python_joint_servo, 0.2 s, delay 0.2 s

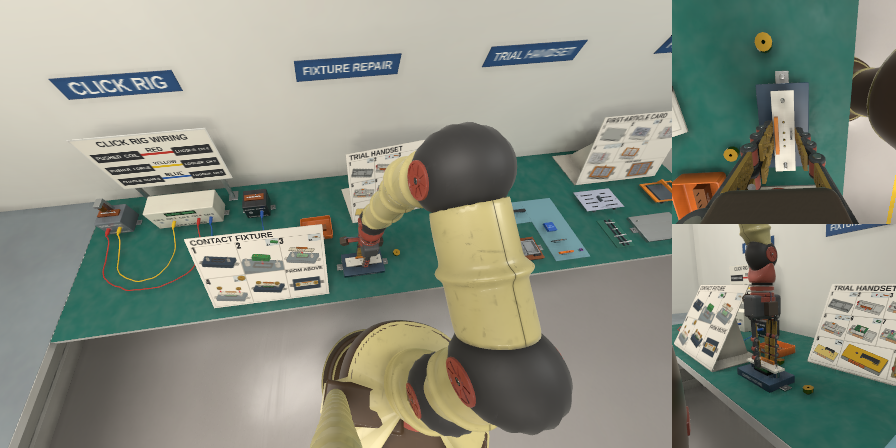R joints -22 9 43 110 0 18 95, 410 151 61, 0 0 -100, -96 -29 0, 33. Torso joints 265. Base. Camera 43 204 939, 49 7 -87, 15 -99 0
arm.servo_j([-0.377, 0.165, 0.745, 1.918, 0.001, 0.313, 1.657])
arm.gripper.move(0.033)
torso.move(0.265)
base.move(0.000, 0.000, 0.000)

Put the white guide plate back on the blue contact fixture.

arm.servo_j([-0.379, 0.167, 0.745, 1.916, 0.000, 0.314, 1.661])
arm.gripper.move(0.049)
